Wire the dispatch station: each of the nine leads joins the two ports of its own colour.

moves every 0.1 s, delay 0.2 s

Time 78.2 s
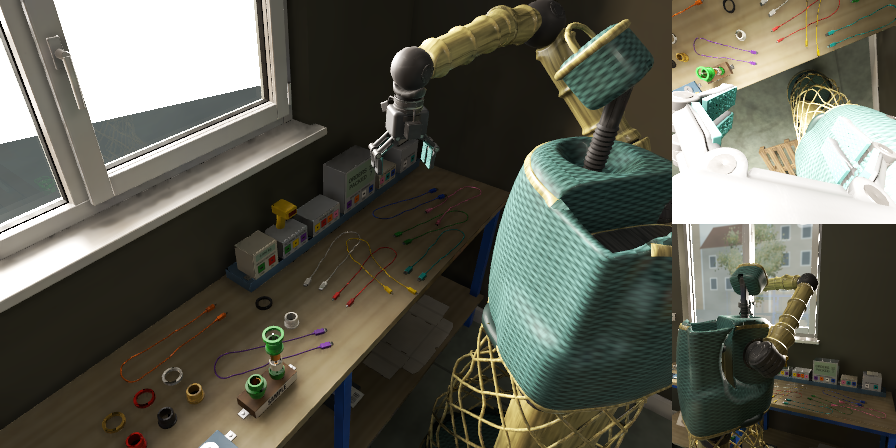C536 R540642501500600500597500524112e633581579

hold
B500500504
B499500513
B498500526
R499500498 B497500540
B496500551
B496500560
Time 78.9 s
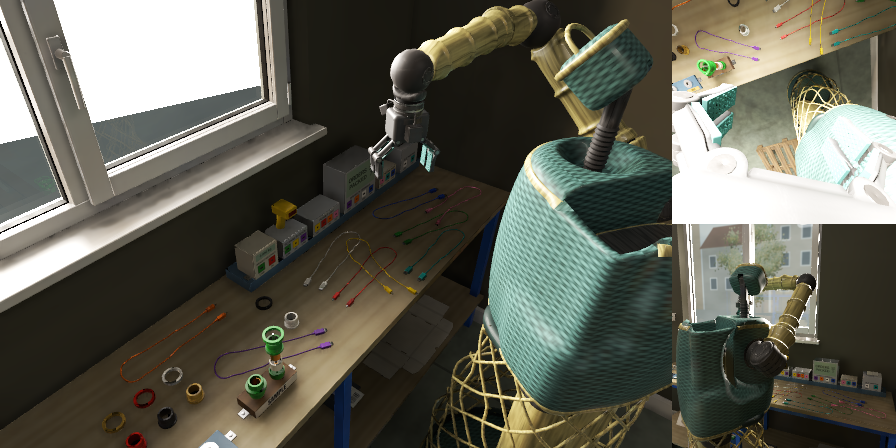C536 R539642495500600499596501529112e629581578

R500500499 B496500568
B495500573
B494500575
B494500575
B495500573
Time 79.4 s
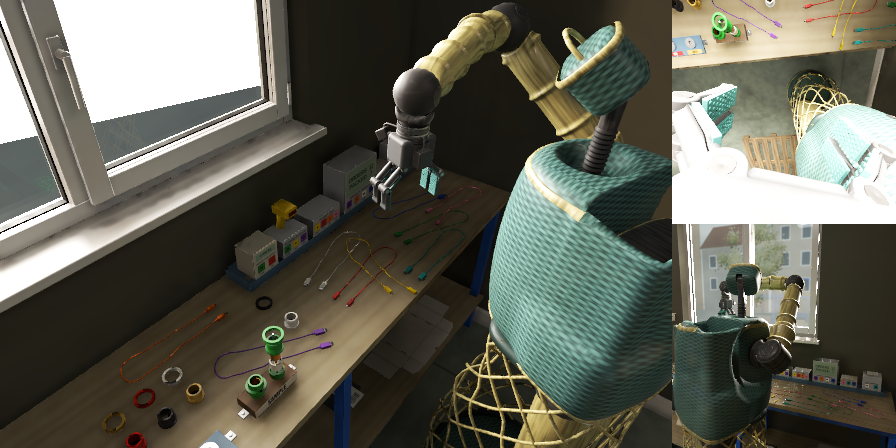C536 R539642462500600500584500554112e602581565

B495500568
B496500560
B496500551
B497500540
B498500527
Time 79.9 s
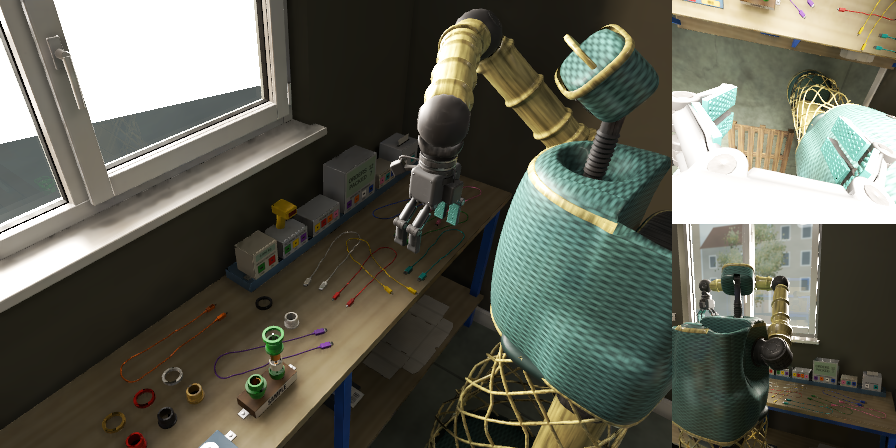C536 R547642434500600500569500573112e583581549

B499500514
R500500503
hold
hold
hold
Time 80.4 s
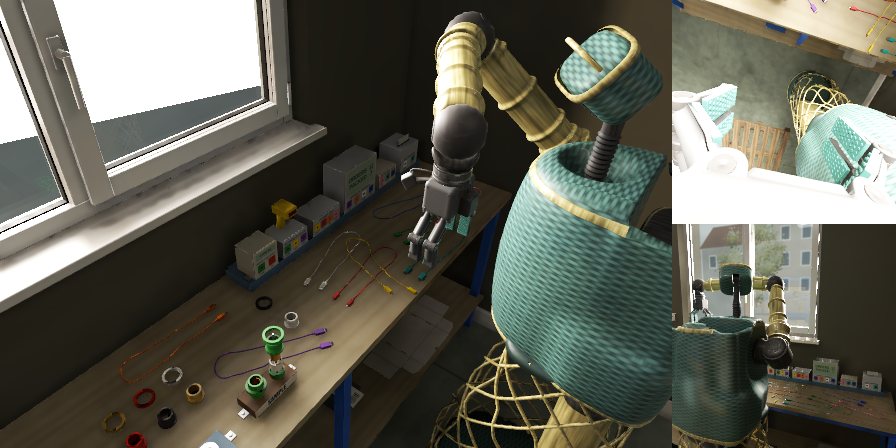C536 R550642428500600500565500576112e579581545

hold
hold
R498501501500500501500
R496502501500500502500
R493504501500500503500
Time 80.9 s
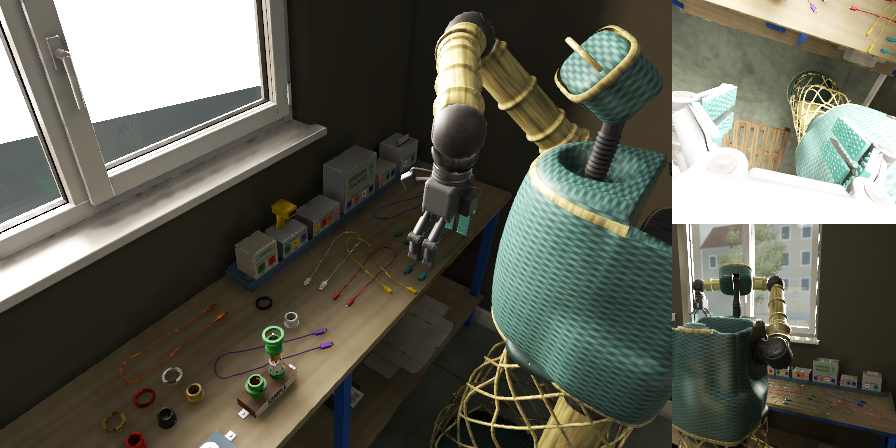C536 R549642428500600500565501576112e579581545

R490505501500501505500
R488507502499501506500
R486508503499500507500
R482509504499500509500
R479509504499500510500
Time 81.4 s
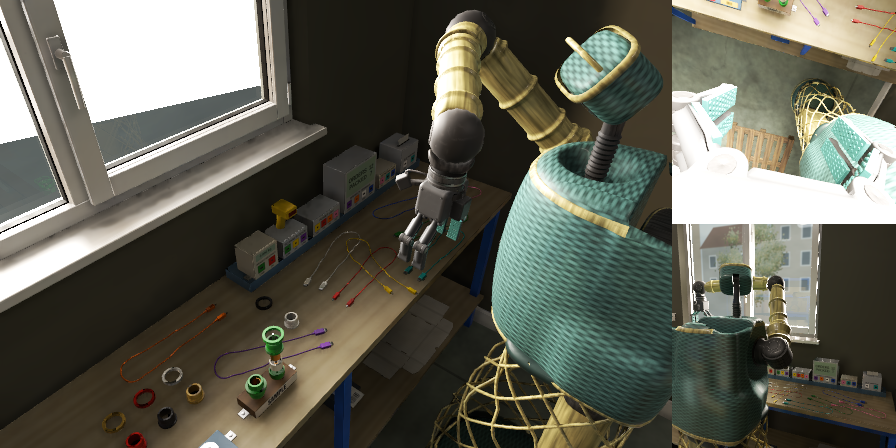C536 R543645429490600499565507576112e580581546

R478509505499500511500
R476509506499499512500
R475509506499498513500
R473509507499497514500
R472509506499496515500
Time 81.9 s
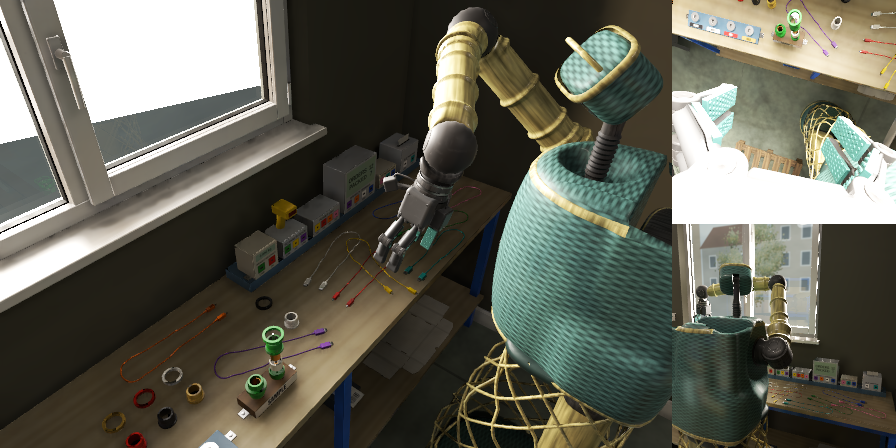C536 R532650432472596497562520576112e581580548

R473508507499496515500
R473506507499495516500
R474506507499493516500
R476505507500491516500
R478505506500490516500e507495507
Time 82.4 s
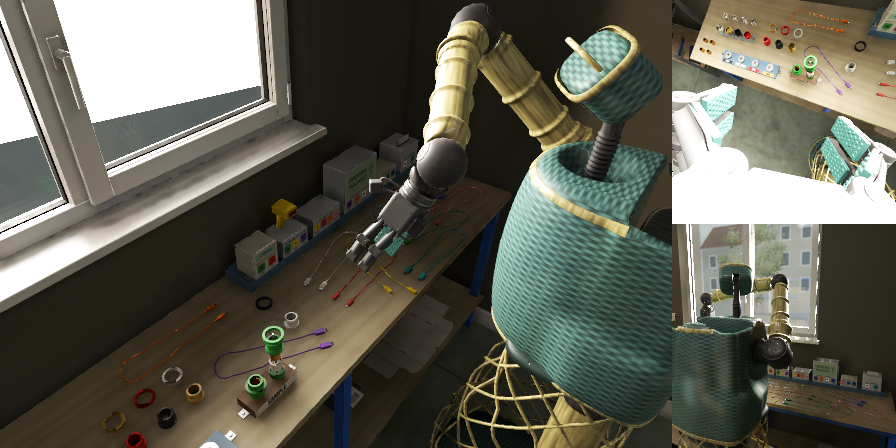C536 R516655436445583492545538581112e584578552

R480505506500489516500e509494507
R483504505500487515500e508495509
R487505505501486514500e507497510
R488506506501486513500e507497510
R489506506500486512500e507498511
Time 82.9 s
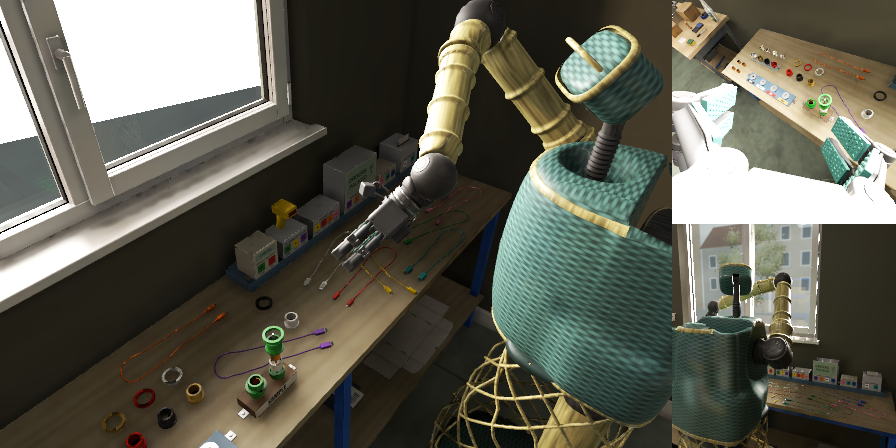C536 R506657439428567479518546587112e587576556

R491506507499486510500e506499513
R492507509499486508500e505501515
R491508513498487507500e504502516
R490510516498488505500e504504517
R491513518498488503500e503505518
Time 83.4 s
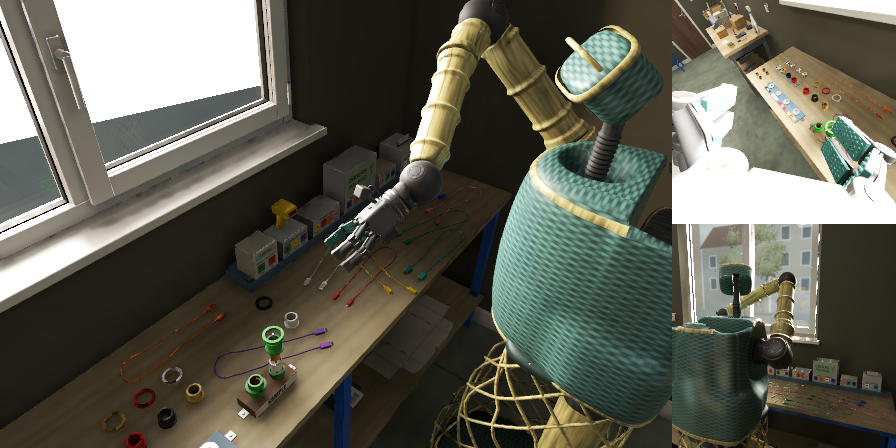C536 R500661444425551458483547587112e591576564

R493515521499489501500e503506519
R495518524500489500500e504506519
R497522528501489498500e504506518
R500526531503490496500e504506518
R502530534504490495500e504506518
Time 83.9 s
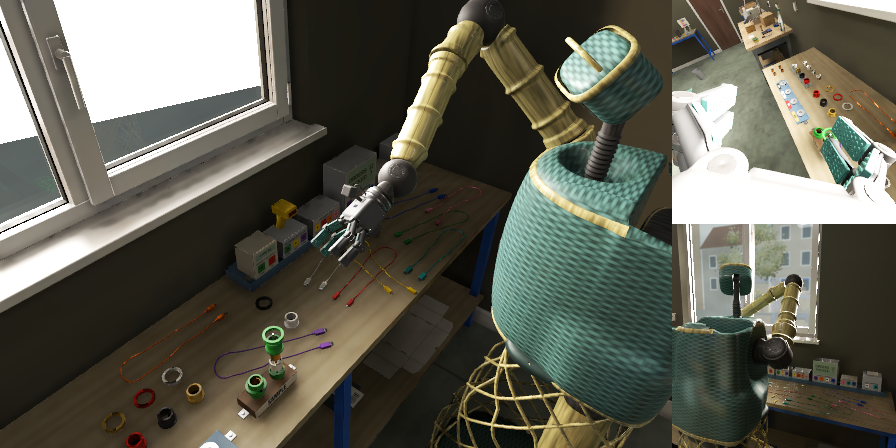C536 R496669454433548443465547581112e592579572

R505533536505491494500e505506517
R508536540507492493500e505506516
R510538543509492492500e505505515
R512539545510493491500e505505514
R513539548510494491500e505505514
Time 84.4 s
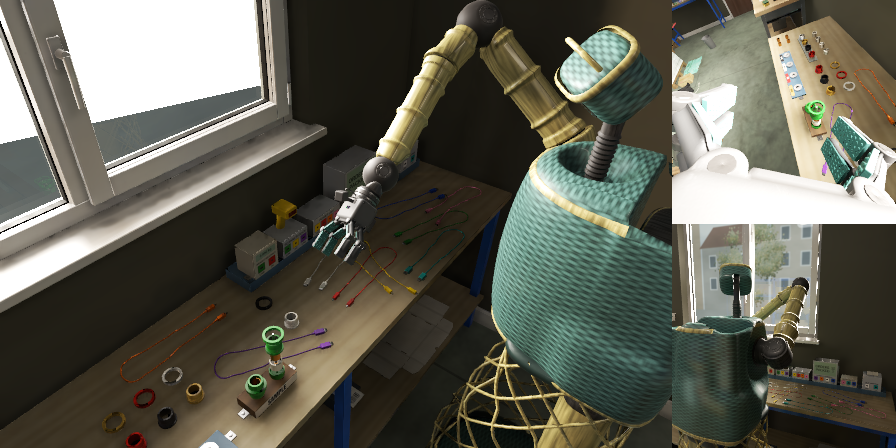C536 R499687475450560438456544578112e594583583

R515540550511495491500e505505513
R516539551512496490500e505505512
R517538552513497490500e505505511
R517536553513498490500e504504510
R517533553513499490500e504504509
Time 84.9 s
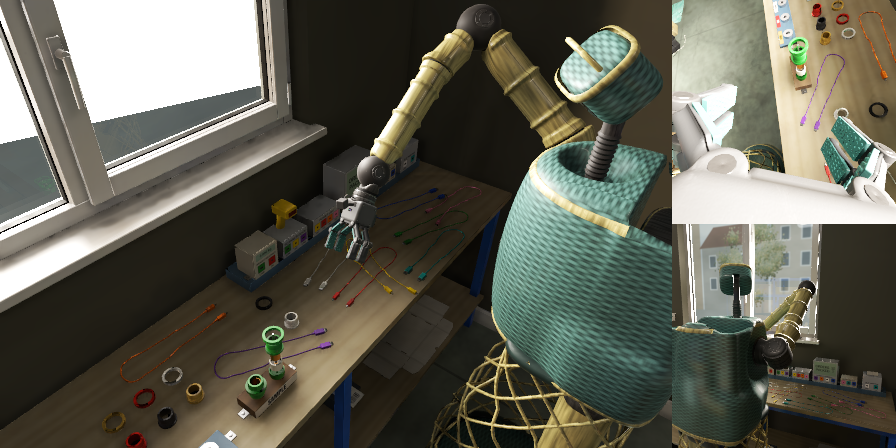C536 R507709502468579447455536582112e597587592

R518531552514499491500e504504508
R518529551514499492500e504504508
R517526550513500492500e503503507
R516523548512500492500e503503506
R516520544512501493500e502503505
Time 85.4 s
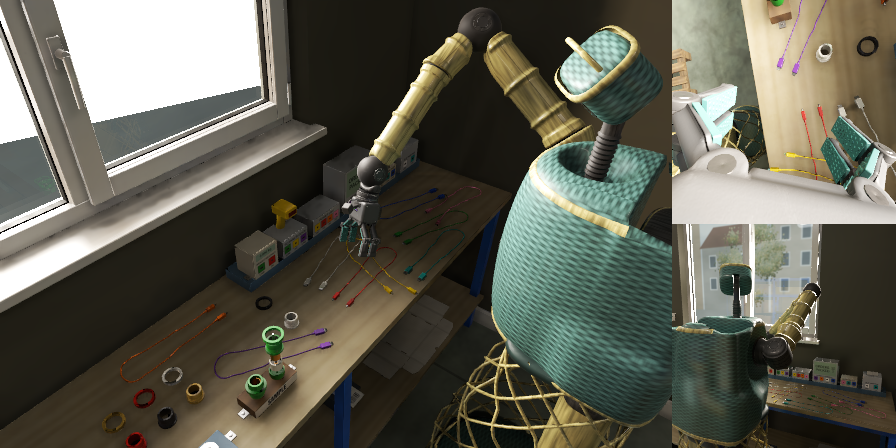C536 R519728534484594469458522588112e601592600

R515518541511501494500e502502505
R514515538510501495500e502502504
R512513534510501496500e502502503
R511511530509500496500e501502502
R510508525507500496500e500502502
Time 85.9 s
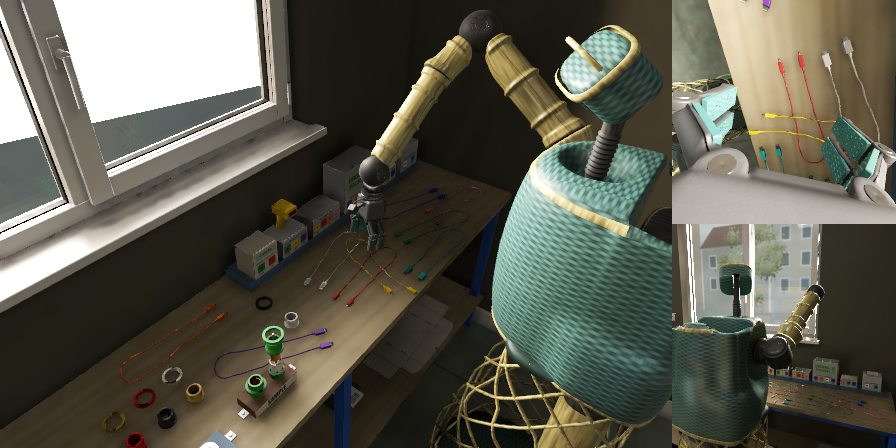C536 R527738556494599488462509592112e603594605

R508507521506501497500e500501502
R506505517505501498500e500501501
R505504512504500499500e500501500
R503502508503500499500
R502501504
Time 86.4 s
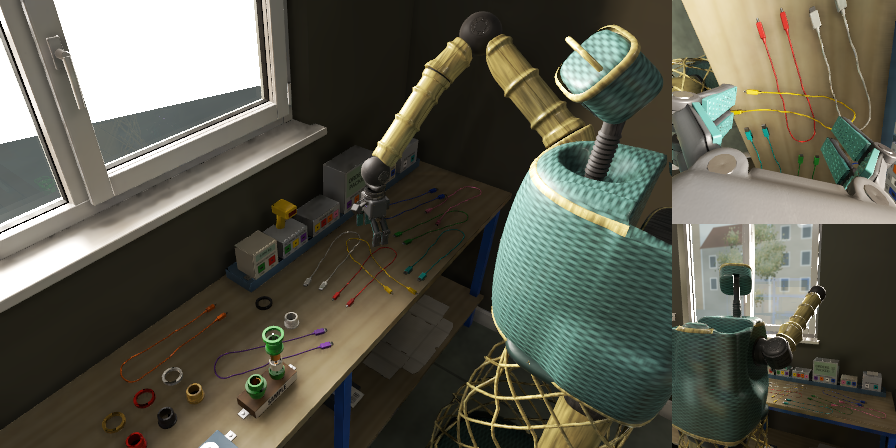C536 R531741567499600498463502593112e603595606

hold
hold
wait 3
R499499498
hold
hold
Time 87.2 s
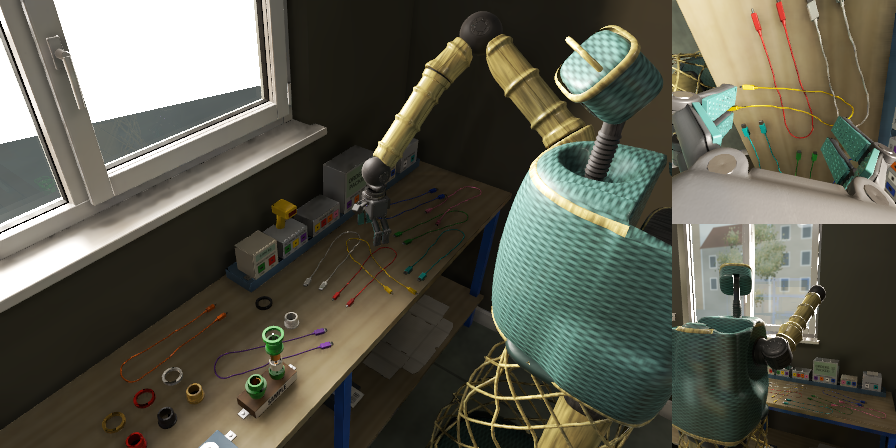C536 R532742569500600500463500593112e603595606

hold
R505502507501500500460e505502506
R510503514501499500460e510502510
R515504522500498500460
R519505529500498500460
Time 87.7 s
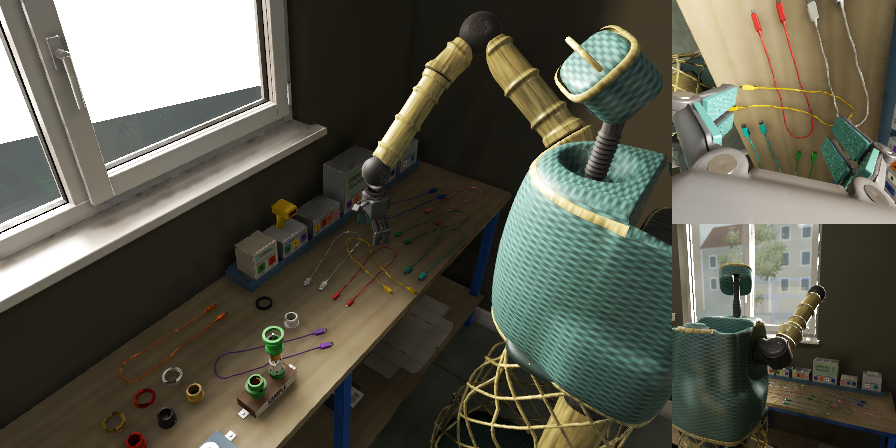C536 R532742569500600500463500593108e604595607

R524507537500497500460
R528508542500496500472e532507527
R531509546500497500500e536509529
R532509548500497500500e537509527
R532509547500496500500e538509525
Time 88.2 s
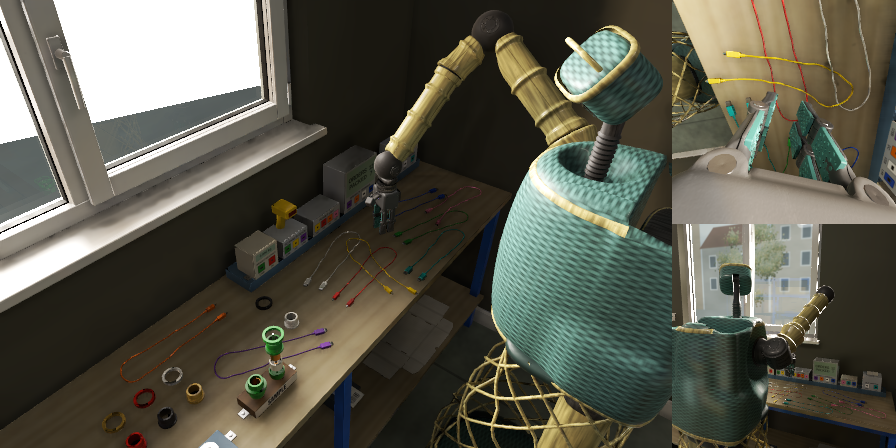C536 R545746589500600500458500591030e621598621

R531509546500496499500e539510524
R531509547501497499500e539511522
R531509548501497500500e539511520
R531509547501496500500e540512518
R531509546501496500500
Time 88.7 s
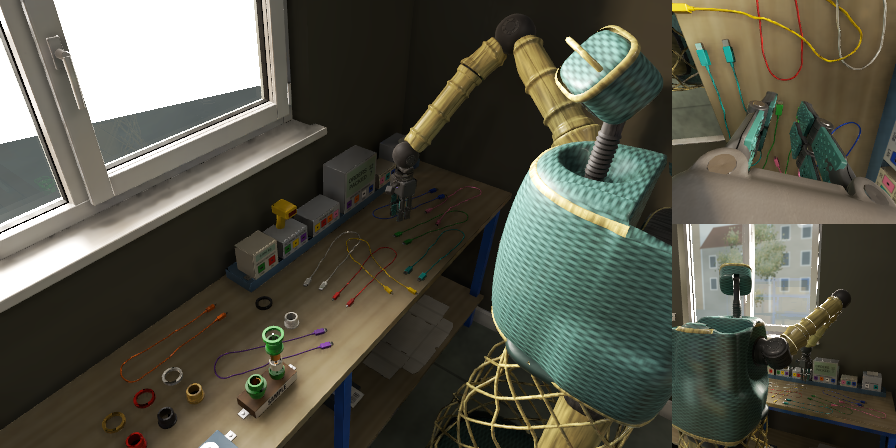C536 R561751613500600500452500588030e639603632

R531509546500496500500
R531508547500496499500e539515514
R531509547501497499500e538516513
R531511547501497500500e536517511
R530513546501496500500e532517509
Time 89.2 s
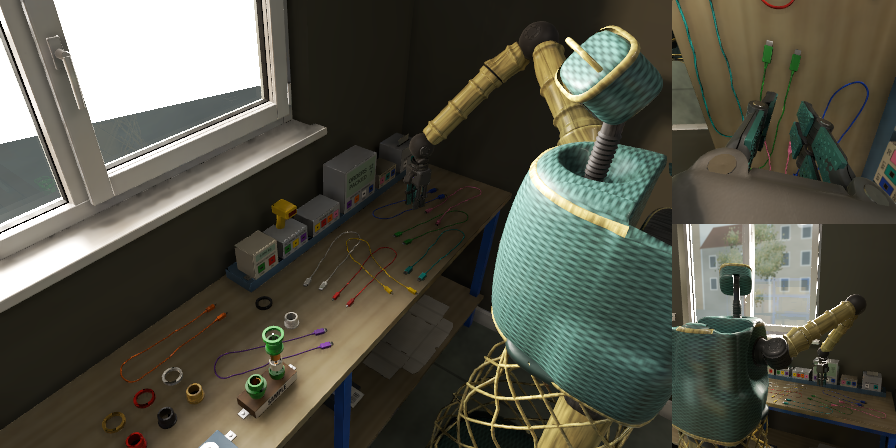C536 R581756641500600500445500584030e666613642

R529516544501497500500e528520509
R524518538501497500500e521520508
R520520530e513517506
R515518522500498499500e507515505
R510514515e504512504
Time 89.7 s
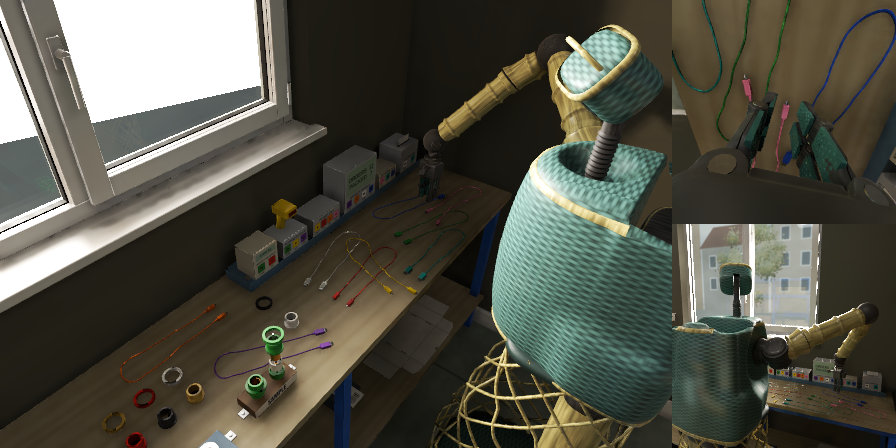C536 R595764663500600500441500581030e679621646

R505508508501500500500
R502504503
hold
hold
hold
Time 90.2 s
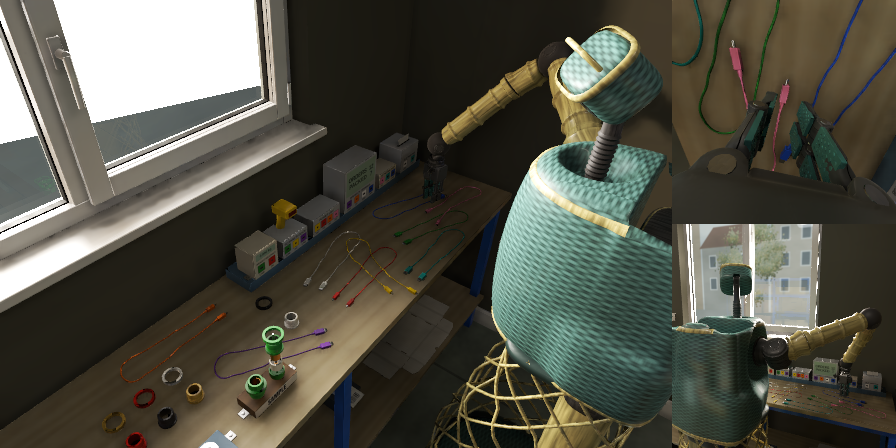C536 R600771671500600500440500580030e681627648

R499500499
R499501499500499500500
R500508499
R502515499500499500500
R502521499500499500500
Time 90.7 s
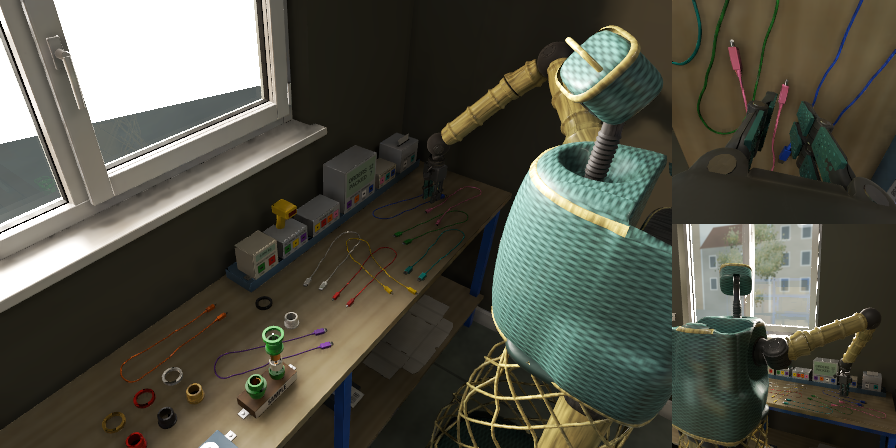C536 R600772671500600500439500579030e680628648

R502522499500499500500
R502516499
R501509499e499506502
R500503499e502503501
hold
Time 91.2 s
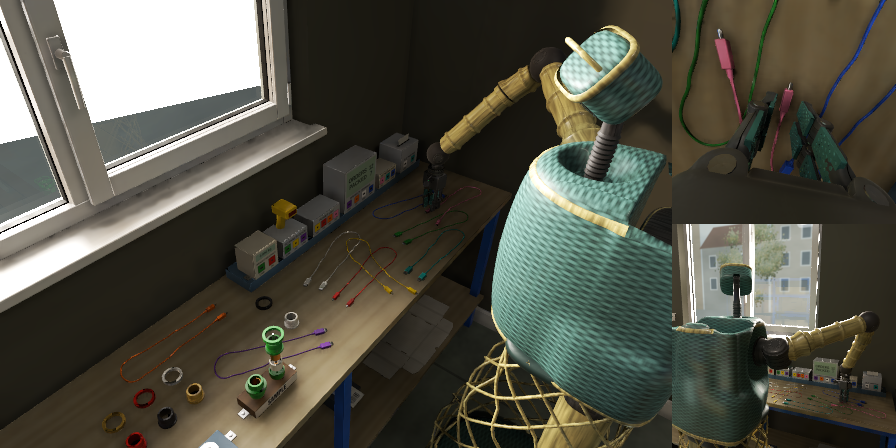C536 R601781671500600500438500578030e676632650

R500500500
hold
hold
R500501499
R500504499
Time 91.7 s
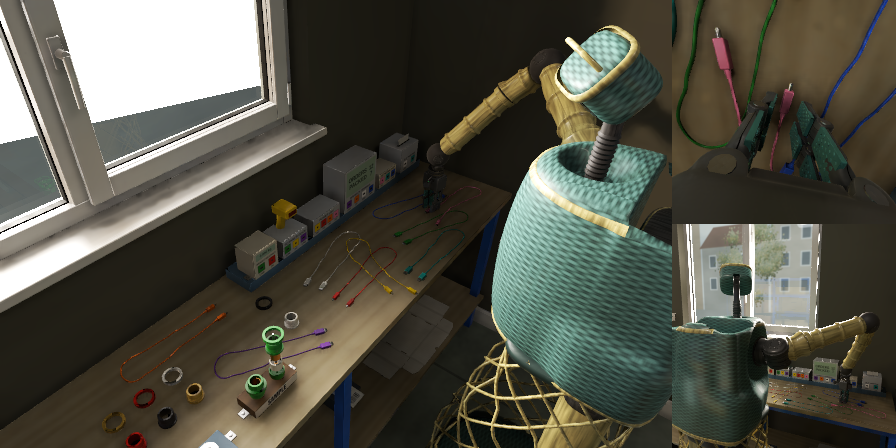C536 R601782671500600500438500578030e676633650

R500506500
R499505500
R499505499
R500505499
R500505499
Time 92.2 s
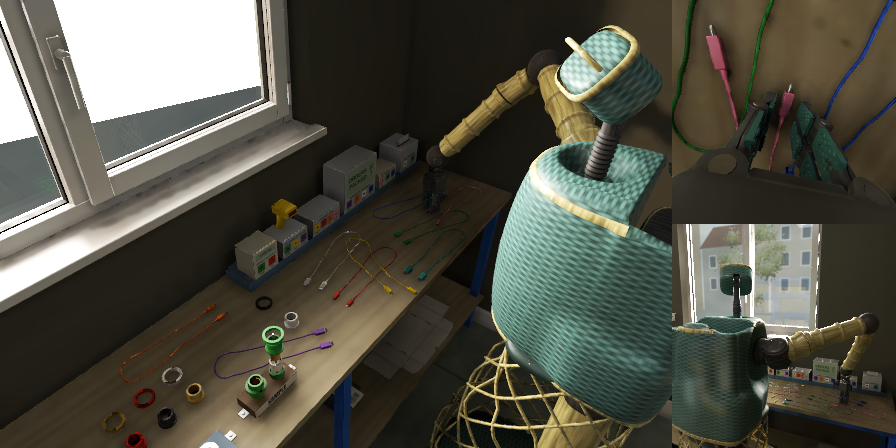C536 R601784671500600500438500578030e675634650

R500499499
hold
hold
hold
hold
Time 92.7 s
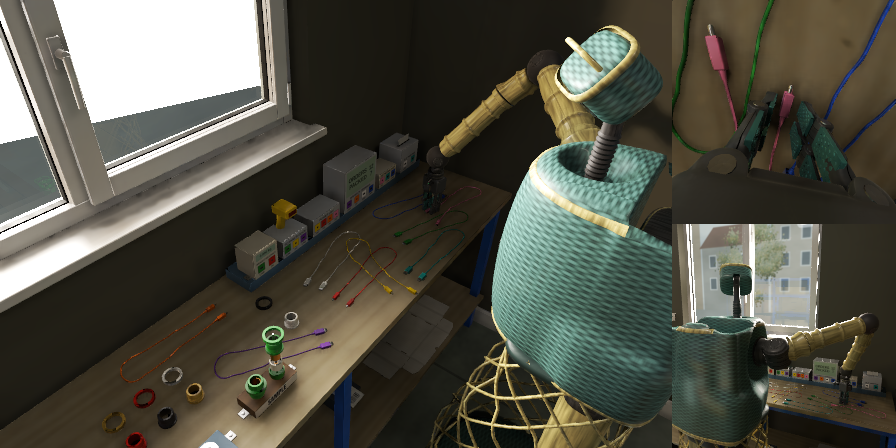C536 R601785671500600500438500578030e675634650

hold
R499500500500500500470
R499498499
R500491499
R500482499
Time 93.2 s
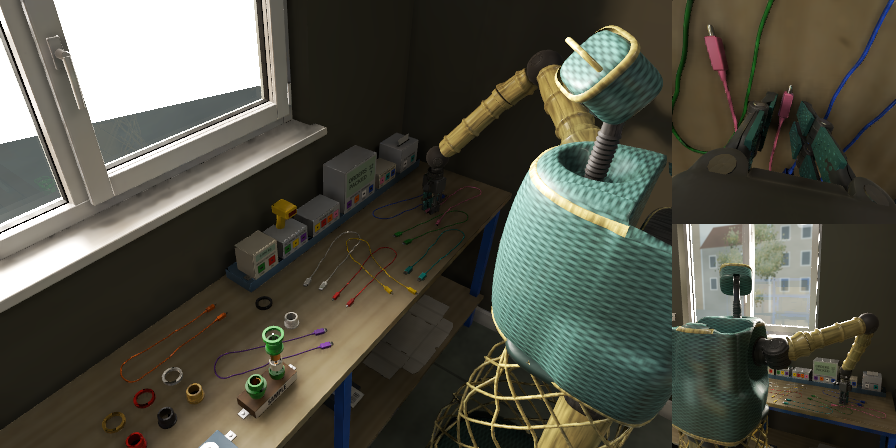C536 R601785671500600500438500578024e674634650

R500471500500503500500
R499463499500507500500e516480493
R497455494500511500500e517475491
R494453486500514499500e511470488
R486464468500517499500e492467487
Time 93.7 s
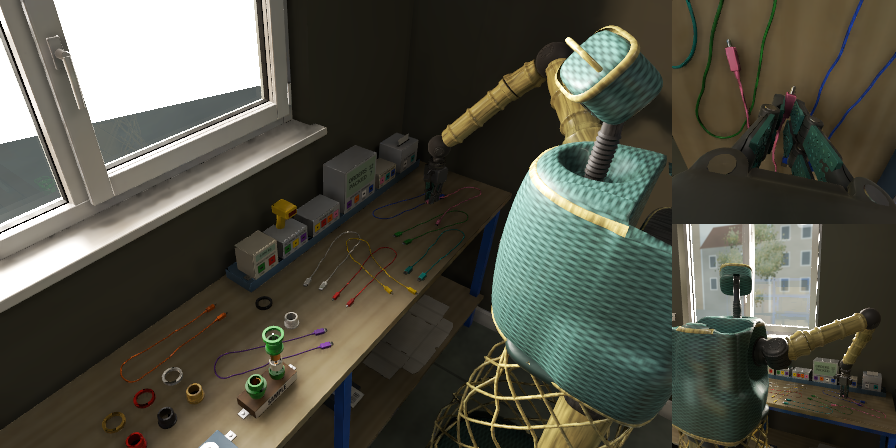C536 R601768670500600500446500584011e682624647

R478479452500520499500e474470488
R474491444500520499500e460472488
R474498442500520500500e453476487
R473501443499520500500e449479485
R470501444499520500500e445482482
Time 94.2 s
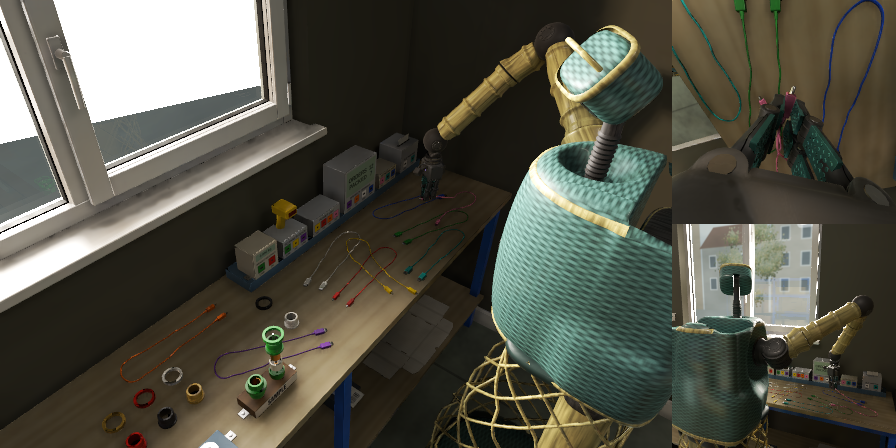C536 R591757649501600501475499597011e672611641

R464500448499521500500e442485480
R458500453500521500500e440488478
R450500463500522500500e442495478
R444501473500523501500e446502480
R440501486499522501500
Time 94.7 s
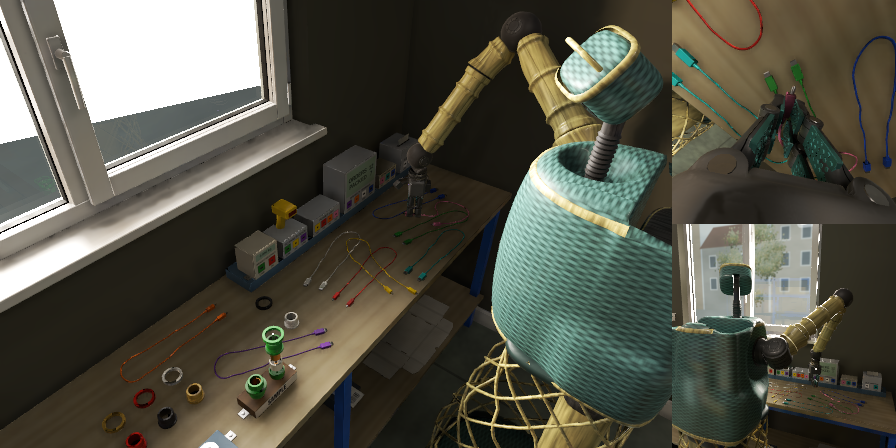C536 R568758620501600501518499598011e634600628

R438500497500520501500
R437501503500519501500
R438504505500518501500e463521491
R448514509500515501500e467529496
R459523514501510501500e472532499
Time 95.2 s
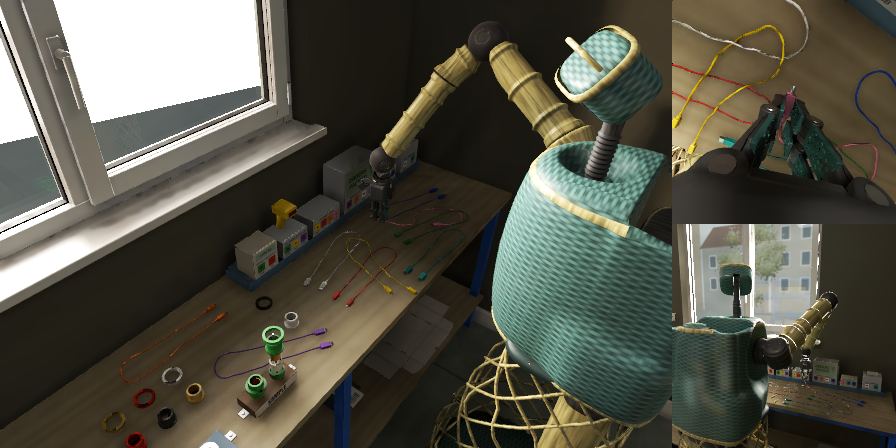C536 R535759617501600500553500585011e611608621

R469522518501505501500
R475513519500502501500
R482505516
R488501511501500501500
R493500507
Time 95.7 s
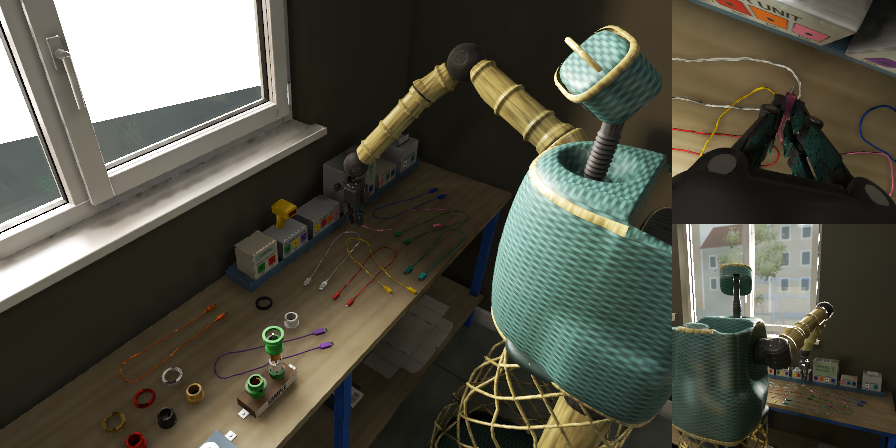C536 R518767625501600499562500579011e601622622

R495500505
hold
hold
hold
hold
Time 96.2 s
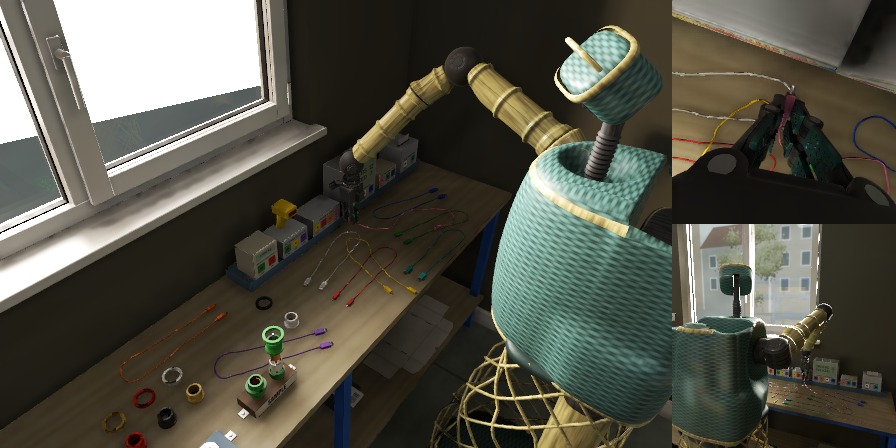C536 R516768627500600500562500579011e600624622

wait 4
R500499500
hold
hold
R500500500
hold
R497500501
R493500503
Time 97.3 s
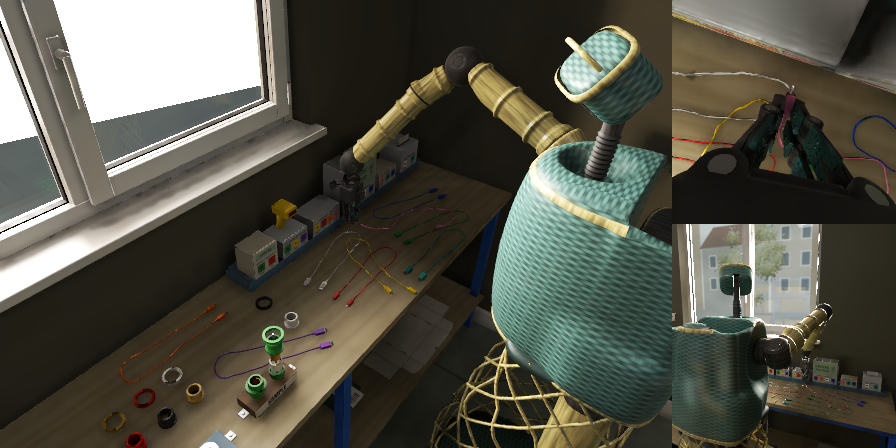C536 R516767627500600500562500579011e600624622

R490500504
R489500505
R490500505
R492499505
R493499504
